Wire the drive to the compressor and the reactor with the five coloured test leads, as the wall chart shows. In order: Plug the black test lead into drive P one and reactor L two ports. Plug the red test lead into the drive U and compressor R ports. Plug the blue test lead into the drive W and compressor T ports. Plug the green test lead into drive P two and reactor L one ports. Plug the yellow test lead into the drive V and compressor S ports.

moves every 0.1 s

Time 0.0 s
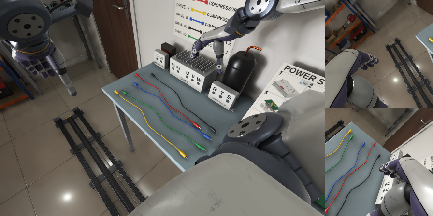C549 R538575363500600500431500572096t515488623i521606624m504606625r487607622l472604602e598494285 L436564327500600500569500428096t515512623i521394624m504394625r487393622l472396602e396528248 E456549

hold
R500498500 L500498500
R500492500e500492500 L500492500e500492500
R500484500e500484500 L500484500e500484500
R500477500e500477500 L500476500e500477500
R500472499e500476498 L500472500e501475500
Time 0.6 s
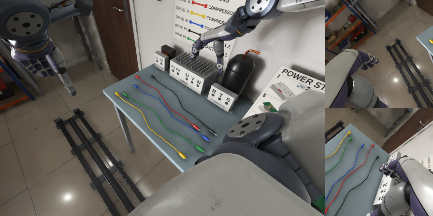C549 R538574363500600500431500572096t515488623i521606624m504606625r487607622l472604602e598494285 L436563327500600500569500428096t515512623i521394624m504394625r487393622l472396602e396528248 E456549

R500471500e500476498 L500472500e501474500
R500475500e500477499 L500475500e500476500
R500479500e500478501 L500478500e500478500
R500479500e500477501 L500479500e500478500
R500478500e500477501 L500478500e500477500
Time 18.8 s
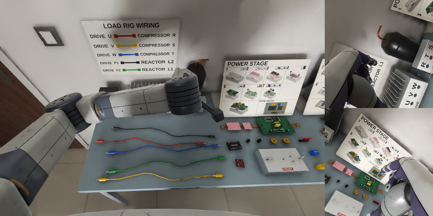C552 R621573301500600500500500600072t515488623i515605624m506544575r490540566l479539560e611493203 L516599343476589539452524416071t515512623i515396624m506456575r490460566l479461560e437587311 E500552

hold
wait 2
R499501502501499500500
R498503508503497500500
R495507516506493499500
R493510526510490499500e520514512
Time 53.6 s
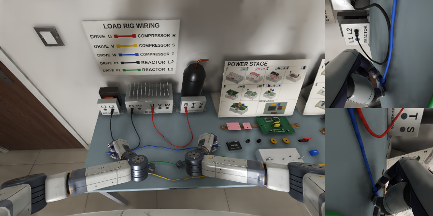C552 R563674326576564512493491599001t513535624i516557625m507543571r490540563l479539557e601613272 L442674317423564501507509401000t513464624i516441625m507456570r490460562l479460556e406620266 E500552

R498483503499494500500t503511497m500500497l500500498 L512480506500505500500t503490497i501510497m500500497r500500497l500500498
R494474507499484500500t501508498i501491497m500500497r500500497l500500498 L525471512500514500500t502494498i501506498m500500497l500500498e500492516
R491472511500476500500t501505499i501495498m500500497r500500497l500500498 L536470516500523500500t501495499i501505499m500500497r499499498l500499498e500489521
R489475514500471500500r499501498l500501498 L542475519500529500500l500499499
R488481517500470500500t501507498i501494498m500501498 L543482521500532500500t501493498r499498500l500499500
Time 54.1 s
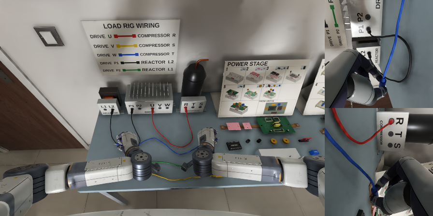C552 R559663330570564531466491594002t513533624i516557626m506544567r490540559l479540553e610605274 L455663323426564520481509402001t514465624i516441626m507456566r490460558l479459553e406617272 E500552

R487484520500470500500t501509498i501492498l500501499 L543487523500533500500t501492498i501507498
R486488522500470501500t501510497i501491497m500501498r500501499l500501499 L543490524500533500500t501491497i501509497r500498499e496484520
R486490524500470501500t502511497i502490497m500500498 L543492524500533500500t501490497i501510496m500500499l500500499e496482521
R486494524500470501500t502512497i502489496m500500498r500501498l500501499 L542494525500533500500t501489497i501511496m500500498r500499498l500499498e495480521
R487496526500469500500i502489496l500501499 L543496527499534500500t501488496i502511496e495479521
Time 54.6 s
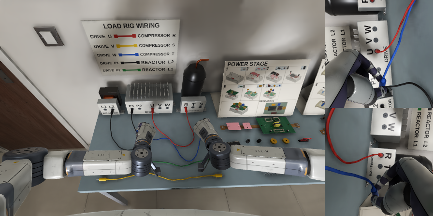C552 R552657342546564562425491565002t513534624i516557626m506545564r490542557l478541552e620592274 L477657336447563557432509427001t513464624i516441625m507455564r490457557l478459552e405609282 E500552

R488499527500469500500t502512496r500501499 L542498529499534500500e497478522
R489500528500470501500r500501499 L541500530499534499500r500499499e499477522
R490503529499470501500 L539502531500534499500m500499499e502476523
R491505529499470501500 L538505533500533499500e506476524
R492508528500472500500 L534508534499529499500
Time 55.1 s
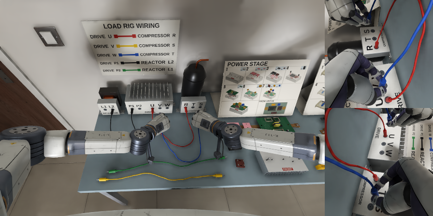C552 R545658356510564576402491520002t512534624i516556626m506545564r490543556l478542551e622584277 L498658351485563576404508474001t512464624i516441625m507455563r490457556l478458551e406598293 E500552

R494511526500476500500 L529511535499523499500
R497513522499483500500 L520513530499515499500
R498511516 L511512522
R498507510t503510497i501490496m500501499 L504508513
Rt503506499i501494498 Lt502492498i501508498
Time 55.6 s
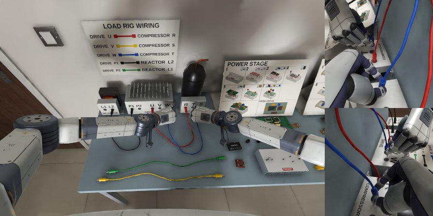C552 R542663366492564576400492496002t512534624i516556626m506545563r490543556l478542551e617594277 L508663364503564577400508497001t512464624i516441625m507454563r490457556l478458551e414596299 E500552

Rt503505499i501495499m500500501r500500501l501499501 Lt502495499i501505499m500501501r500501501
R500500500t502506499m500499503r500499502 L500500500m500501502r500501502l501501501
Rl501499502 Lm500501503l501501502
Rr500499502 Lt500494498r500501502
R500500501 L499500502499500500500
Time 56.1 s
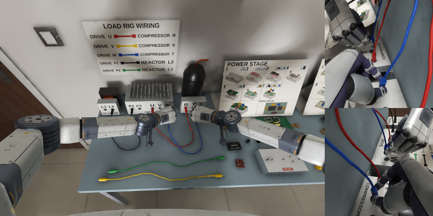C552 R542663366492564576400492496002t513534625i517557626m507544566r490542558l479541553e616594277 L508663364503564577400509497001t513465624i516441626m507456565r490458558l479459553e414596299 E500552

R500500503499501500500 L498500505498499500500
R500499505498502500500 L498500507497499500500
R499499507 L500500506498499500500
R499500506 L501500507
R499500506 L500500506
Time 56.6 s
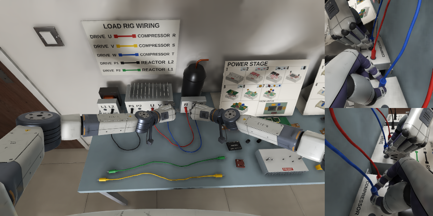C552 R542663368493565575400492498002t513534625i517557626m507544566r490542559l479541553e616592279 L507663367502566575400509495001t512464624i516441626m507456566r490458559l479459553e415595301 E500552

R500500504 L500500505
L500499502
hold
hold
Lt502495499i500506498m500500501l500501501
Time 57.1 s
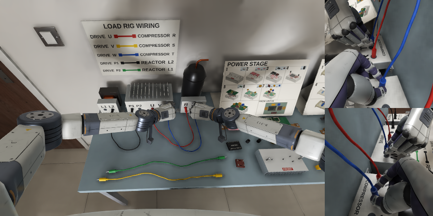C552 R542663370493565575400491498002t514534625i517557626m507544566r490542559l479541553e615593280 L507663368502566575400509495001t512464624i516441626m507456566r490458559l479459553e416594301 E500552

Rt500506498i500494497m500500501 Lt502494499r500500501
Rt501510497i501490496m500499500 L500501501t502491498i501510497r500500499l501500500
R500500502m500500498r500501498l500500499 L499501502t502489497m500500498r500499498l500499498
R500500503t501511497l500501498 L499501503t501489497
R500500505 L499501505i502510496m500500497r500499498
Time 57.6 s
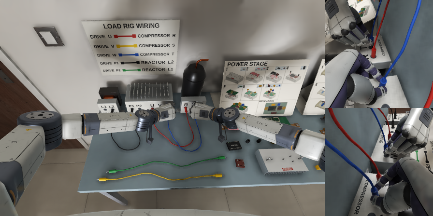C552 R542663370493565575400492498002t513534624i516557625m507544565r490542558l479541553e615593280 L507663368502566575400509495001t513464625i516442626m507456565r490458558l478459553e416594301 E500552

R500500507t501513496i502488496m500501498r499501498 L499501507t501487496i502512496m500499498l500499499
R500500508t501515495i502486495 L499501508t501484495i502514495
R500501507t502517494i503484494 L499501506t502482494i502516494
Rt502519493i503482492 Lt502480493i503518493
Rt502521492i503480491 Lt502478491i503520491
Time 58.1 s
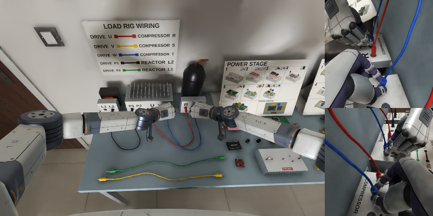C552 R542663372493566575400491498001t513535624i517556626m507545563r489543556l478542551e614593282 L507663370502566575400509495000t513464625i516442625m507455563r490457557l478458551e416594302 E500552

Ri503479491 Li503521491r499499499
hold
hold
R500500504
hold
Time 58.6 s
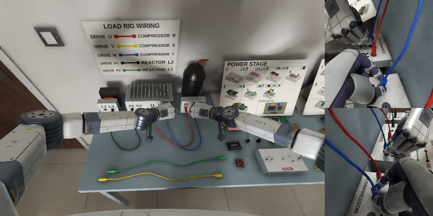C552 R542663372493566575400491498000t512536624i516556626m507545563r489543556l478542551e614593282 L507663371502566575400509495000t513463624i519442625m507455563r489457556l478458551e416594302 E500552

Rt505525490i505474488 L500502504t503475489i502526487
R501500505t505526489i505473487 Lt504473489i502527487
R501500507i505473486 L499501506t504473488
R501501510 L498501509
R501501513 L497501512
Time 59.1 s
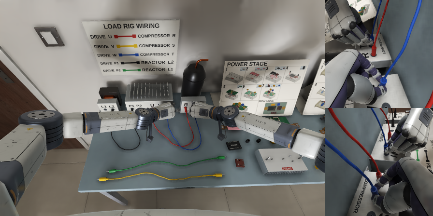C552 R542663372493566575400491498000t513536624i517556625m507545563r489543556l478542551e613593282 L507663371502566575400509495000t513463624i516442625m507455563r489457556l478458551e417594303 E500552

R502501514 L496502513
R502501514 L496502513
L496502511
hold
hold
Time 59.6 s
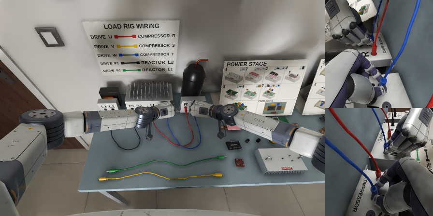C552 R542663374492566575400491497000t513536623i518556625m507545563r489543556l478542551e612594284 L507663373503566575400509496000t514463624i516442625m507455563r489457556l478458551e417594304 E500552

R502501505t502515495i501484494 L498502505t501484494i503515494
R501501500t500501500i500498500 L500501501t500499500i500502500
R501501500t500498500i500502500 L500501500t500502500i500498500
R500499500t501496500i501503500 L500499499t500504500i499496500
R501493497t501493500i500508499m500500502r500499502l500499501 L497493495t500508499i499493499m500500502r500501502l500501501
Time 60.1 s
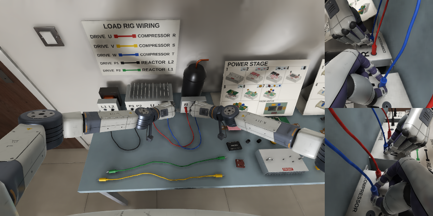C552 R542663372493566575400491498004t513534624i517559626m507545563r489543556l478542551e614593281 L507663371502566575400509495003t514465624i516439626m507455563r489457556l478458551e417594302 E500552

R503485491500501500500t502492500i499508499m500498504r500497503l500498503 L494485488500499500500t501508500i499493500m500502504r500502503l501502503
R506478479501508500500t501496501i498506500m500498508r500498506l501498506 L484479473500492500500t501505500i499496500m499501508r500502507l501502506e475489495
R509477467501516500500i498502500m500498508r500500504l500499504 L474477460500484500500i500499500m499501504r500501504l501501503
R512481458500524500500t501501500m500500506r500500503 L466481449500475500500i500501500
R515487454500529500500r500500502l500500502 L462486446501469501500m500500502r500500502l500500502e479521473
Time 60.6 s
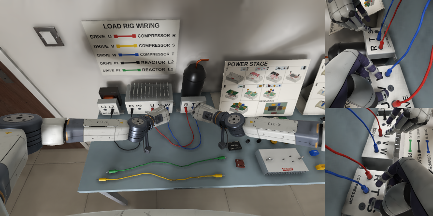C552 R546654361506565576402491516012t514528625i515567625m507543572r490541562l478540556e622578282 L497654357488566574403509477012t514472624i515433625m506456569r490459562l478460556e405592297 E500552

R517494453500531499500i500499500m500500502 L460493445501464501500m500499503l500500502e490528473
R518497454500532499500m499500502r500500502 L460496447501463501500e498530474
R518500455500533500500r500500502l501500501 L459500446500462501500m500500502r500500502l500500502e504532474
R517502455500533500500r500500502l501500501 L458501447500462501500m500500502e507532474
R516504456500532499500 L458505448501463501500l501500501e509531473
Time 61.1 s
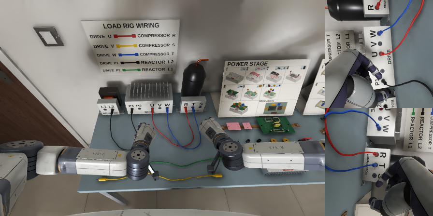C552 R557652336547565559427491568012t515528624i515566625m506543574r490541565l478540559e624581277 L473652328445566551438508422012t514472624i515434625m506456573r490459565l478460559e403605284 E500552

R516506458501532499500r500500501 L458507449501463501500m500500502r500501501l501501501e509532468
R515509462501529499500l500499501 L462509453500466502500e508534458
R514512467501527499500 L466510458500469502500e507535449
R512513471501524499500 L469512463500472501500e509536434
R511517473500524499500 L470516465501473501500e513535423
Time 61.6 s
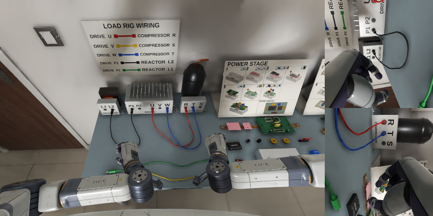C552 R565657317569564533464491593012t515528624i515566625m506543574r490541566l478539560e618594275 L455656305426565516486508401012t515472624i515434625m506456574r490460566l479461560e406621262 E500552

R510519476500523500500 L470520467500474501500e517528424
R507520484500519500500 L477521475500479502500e518519442
R504517492501513500500 L487519486500485501500e517511463
R501510499500507499500 L495512495501492501500e512506483
R500504500500503500500 Le505502494
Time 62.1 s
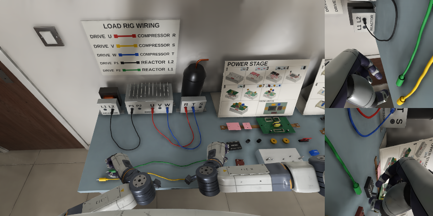C552 R568664311575564515487491599012t515528624i515566625m506543574r490541566l478539560e611603273 L447664296423564496513509401012t515472624i515434625m506456574r490460566l479461560e413630237 E500552

hold
hold
hold
hold
R500508501 L500507501e504502493
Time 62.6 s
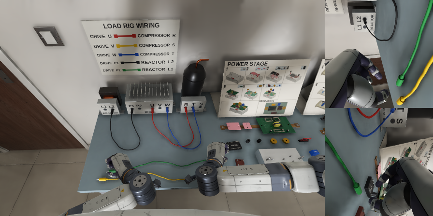C552 R568664311575564515488491599012t515528624i515566625m506543574r490541566l478539560e611603273 L447664296423564496513509401012t515472624i515434625m506456574r490460566l479461560e413630237 E500552

R500515501 L500515501e508503485
R499521500 L500522500499501499500e511504480
R499522500500499500500t500504500i500495500 L501522499t500496500i500505500e511504481
R499519499 L500519499e510503484
R500512500i500495500 L500513500t500496500i500505500e508502489
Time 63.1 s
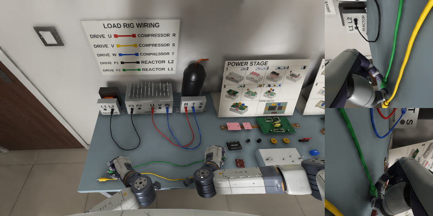C552 R567673311575564516487491599007t514531624i515562626m506543574r490541566l478539560e609606272 L447673296423564496512508401007t514469624i515438625m506456574r490460566l479461560e418632229 E500552

R500506500500500500500t500503500i501494500 Lt501496500i501505500e505501494
Rt502503501i501494500 Lt502497500i501505500
Ri501494500 Lt503496501i501506500
R501502501t503504500i501492499 L500502500500500500500t503496500i501507499
Rt503506500i501491499 L500502500t503495500i501508499
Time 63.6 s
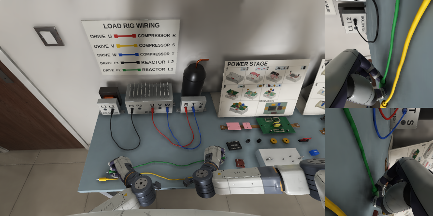C552 R567674311575564516487491599003t512533625i516559627m506543574r490541566l478539560e608607273 L447674296423564496512509401002t512466625i516441626m506456574r490460566l479461560e419632228 E500552

Rt503505499i501493498 Lt503496499i501506498
Rt504509497i502490496m500500498r500500499l501501498 Lt504492497i502510496m500500498r500500498l500499498
Rt504513495i502486494m501500497r500500497 Lt504487496i503514495m500500497r500500497l501500497
Rl501501497 Lt504488496
Rt504514496i503484494m500500497r500500497 Lm500500497r500500497l501499497
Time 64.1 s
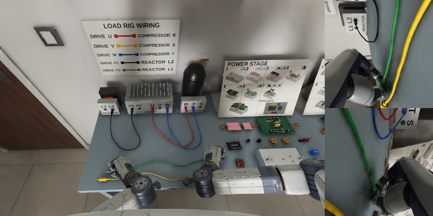C552 R567674312575564516487491599000t513535624i516558626m507543571r490541563l479540557e608607273 L447674296423564497512509401001t513465624i516442626m506456571r490460563l479461557e419632228 E500552

R500500500t503513497i503484495m500500497r500500497l501500498 L500500500t503489497m500500497r500500497l501499497
R498493501m500500497l500500498 L499493502e503500494
R489484505499498500500m500500497r500500497l500500498 L498485506499503500500m500500497r500499497l500500498e503499487
R470474512500491500500t502511497i501488496m500500497l500500498 L493474515500512500500t502491497i501510496m500500497l500500498e491495485
R451470518500483500500t502508498i500492497m500500497r500501497l500501498 L488470525500522500500t502494499i500506498m500500497r500499497e469488494
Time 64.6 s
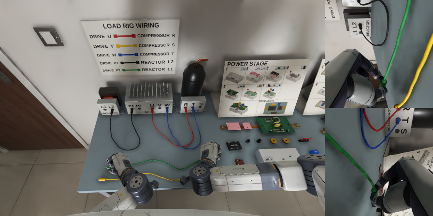C552 R559667314574564521479491597001t513534625i516557626m506543567r490541559l479540554e606606275 L445667300423564504502508400001t514466624i517443626m506456567r490459559l479460553e418632224 E500552

R439474523500476500500t502507498m500501498 L483473532500530500500m500500497r500499499l500499499e449480505
R436480525500471500500t502508498r500501499 L482480536500533500500t501492498i500507498m500500499e439472514
R435486526500469500500r500501501 L482485537500534500500t501491497i501509497m500500499e435464518
R437488526500469500500t502511497i501491497 L483488537500533499500t501490497i501510497m500499499r500499499l500499499e437457521
R437491528500469500500t502512497i502490497r500501500 L482491538501533499500t502489497i502511496m500499498r500499498
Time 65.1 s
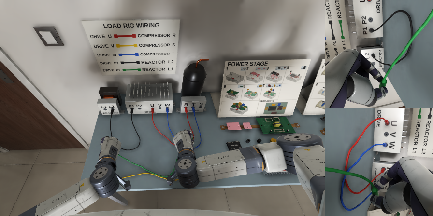C552 R531659326558564550440492580002t513534625i516557626m506544565r490542559l478541553e597603288 L439659317434564539455508411001t514466624i516443626m506456565r490458558l478459552e392618230 E500552

R438494528500468500500t502513496i502489496m500500499r500501498l500501499 L481494540500533499500t502488496i502512495
R438496530500468501500t502514496i502487496m500500498e482483524 L480497541500534499500l500500499
R438498531499468501500t502514495i502486495r500501498l500501498e481480526 L480498542500534499500m500500499
R438499533499468501500t502514496e478478526 L480501542500534499500
R440502534499468501500e476479524 L481503542500533499500
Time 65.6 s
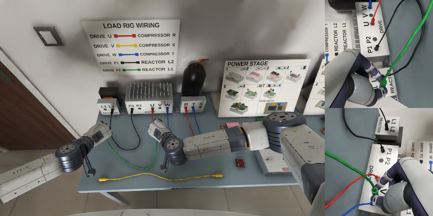C552 R496657343521564574406492534001t513534625i516556626m506544564r490543557l478542551e586595301 L430657340469564571412509454001t514466624i517443625m506455563r490457556l478458551e372595241 E500552

R441504536500468501500m500501499e472480522 L481505543500533499500
R445507538499471501500e468485519 L482507542500532500500
R452510538499478501500e464492514 L483510541499527500500
R463512534499486501500 L488512535499519500500
R477513526 L494512526t501491497i501509497
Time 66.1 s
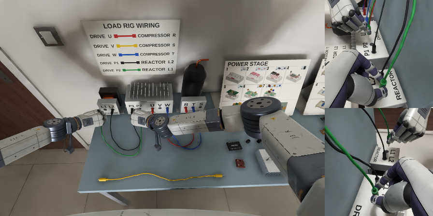C552 R473660359493564577400492498002t513534625i516556626m506546563r490543556l478542551e570589309 L425661358501564577401508494001t514466624i517443625m506455563r490457556l478458551e371587258 E500552

R490510517 L499509515t500494499i500505499m500500501
Rt502514496i502487496r499500499 L500504507m500501502r500500501l501500501
R501502502500500500500t502510497i501491497 L500501502500500500500m500501503r500501502l501501502
Rt502508498i501493498m500499501r500499501l501499501 Lt501494498
Rm500499502r500499502l501499502 Lm500500502r500501502l500501502
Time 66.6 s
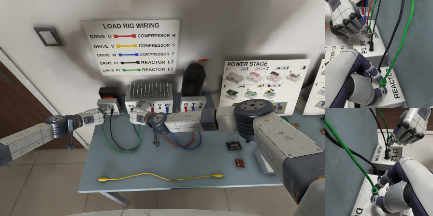C552 R470663364492564576400492496002t513534625i516557626m506545563r490543557l478541551e566591308 L424663362503564577400509497001t513466624i516442626m507456566r490458558l479459553e374590262 E500552

Rm500499503
R499500501500501500500r500500502 L500500501499499500500
R498500502500503500500 L500500502497498500500
R498500504500504500500 L500500504497498500500
R499500505 L500500505
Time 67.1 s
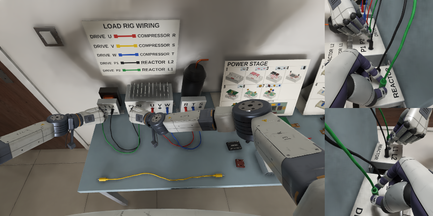C552 R469663365494564577400492499002t513534625i516557626m506544566r490542559l479541553e565591309 L424663363501566575401509494002t513466624i516442626m507456566r490459559l478460554e374589263 E500552

R499500506 L500500506
R499500507 L500500506
R500500505 L500500504
L500500502
hold
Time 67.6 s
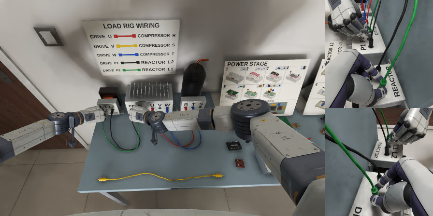C552 R469663367495564577400492500002t513534625i516557626m506544566r490542559l479541553e564591309 L424663365501566575401509494002t513466624i516442626m507456566r490459559l478460554e374589265 E500552

hold
R500500502 L500500501
Rt500512496i502488496 L500500502t501491498i502510497
R500500504t501515495i503485495m500500499r500500499 L500500504t501490497i502511496m500500498r499499498l501499499
R501500506t501517494i503483494m500500498r500500498l500501499 L500500505t501489497l501499498
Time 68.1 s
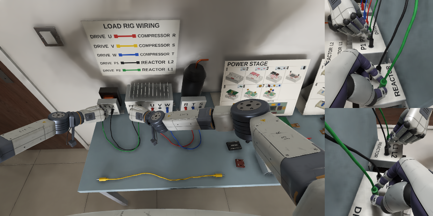C552 R469663367495564577400492500001t513535625i517557626m506544565r490542559l479541553e564591309 L424663366501566575401509494001t513466624i516444626m507456566r490458558l478459553e375589266 E500552

R501500508t501519493i503481492 L499500507t501488496i501511496m500500497
R501500508t502521492i503479491m500501498r500501498l500501498 L499501507t501485495i502513495m500499498r500499498l500499498
R501501508t502523491i504477490 L499501507t501483494i502515494
Rt502524491i504477490 Lt502481494i503517494
Lt502480493i503519492
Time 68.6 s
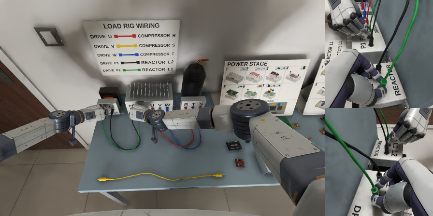C552 R469663369495564576400491500001t513535624i517556626m506545563r490543556l478542551e563591309 L424663367502567575401509494001t513465624i516444626m507455563r490457556l478458551e375589267 E500552

L499500504500500500500t502478492i504521491
hold
hold
R500501505t504529488i503472486 Lt503473489i505526488
R500501506t504530487i503471485 L499500506t503472488i505527487
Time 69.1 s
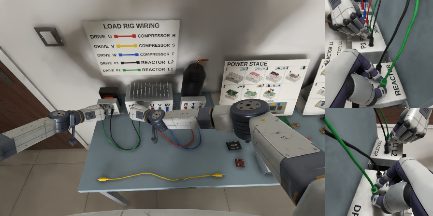C552 R469663369495564576400491500000t513535624i518556626m506545563r490543556l478542551e563591309 L424663367502567574401509494001t513465624i516444626m507455563r490457556l478458551e375589267 E500552

R500501509i504471485 L499500508
R501501512 L498500511
R502502514 L498501513
R503502516 L497501514
hold
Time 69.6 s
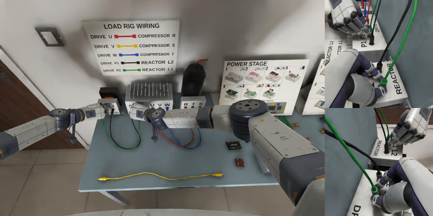C552 R469663371494565576400491500000t513535624i516556626m506545563r490543556l478542551e562592310 L424663370502567574401509495000t513465624i517444626m507455563r490457556l478458551e376589270 E500552

Rt505530487i505470485
hold
hold
R501501507t502516495i502484494 L499501504t501486495i502514494
R500501501t499500500i499500500 L500501500t500501500i500501500
R499501500t499498500i499502500 L500501499t500502500i500498500
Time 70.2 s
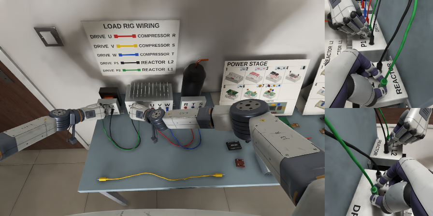C552 R469663369495564576400491500003t514534625i517557627m506545563r490543556l478542551e563591309 L424663368502567575401509494002t513466624i517443626m507455563r490457556l478458551e376589268 E500552

Rt500496500i499504500 Lt500504500i499496500
Rt501493499i499508499m500500502r500499502l500499501 L500500500t501507500i499491499m500500502r500501502l500501501
Ri498508498m500498506r500500504l501497503 Lt501508500i498490499m500502506r500500504l500500503
Rt501498500i499505499m500499504r500499504l500499504 Lt501504500i498494499m500501504r500501504l500501504
R500501498i499501500m500499507r500499503l500499503 Lt501500500i499499500m500501507r500502506l501502506
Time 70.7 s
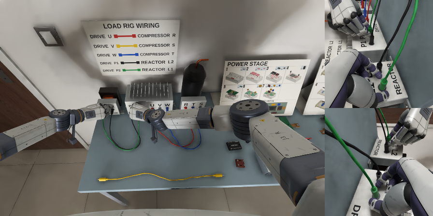C552 R469663369495564577400492500013t515527624i515565625m507544568r490542560l478540554e563592309 L424663368502567575401509494014t514474624i515433625m507456568r490458560l478459554e376589267 E500552

R501501493500499500500t501502500m500500505r500497504l500501504 Lm500500505r500502505
R502500488500497500500t500502500m500500505r500498504l501499505 Lm500500505r500501504l500501502
R502500486t500501500r500499505l501499504e509498500 Lr500500502l500500502
R502500488500497500500m500500502r500500502e507498500 Lm499500502r500500502
R500500492r500500502e504499500
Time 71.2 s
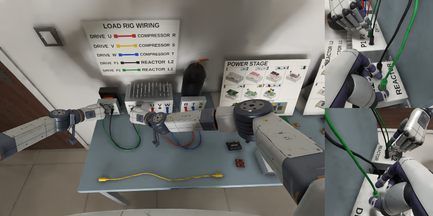C552 R470663364492564576400491496010t515529624i515565626m507544574r490540565l479539559e566592308 L424663368502567575401509494012t515472624i515434625m506456574r490460565l478461559e376589267 E500552

R500500497e502500500
hold
hold
hold
R501500501
Rt500505500i501495500
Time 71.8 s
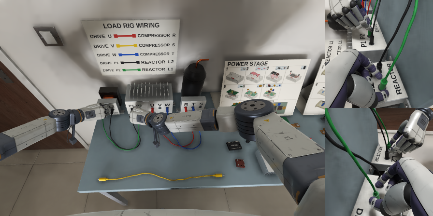C552 R470663364492564576400492496010t515529624i515564626m507544574r490540566l479539559e566591308 L424663368502567575401509494012t515472624i515434625m506456574r490460566l478460559e376589267 E500552

R501500501
Rt500505500i501494500
Rt500505500i500495500
Rt500504500i500495500
Rt500505500i500494500
